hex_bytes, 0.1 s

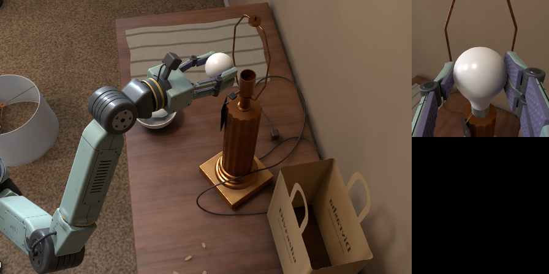R 27 750 634, 79 21 58, 60 0 -80, 55. Camera 1338, 0 85 53, 100 0 0

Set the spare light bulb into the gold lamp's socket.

8187F986680080080099D
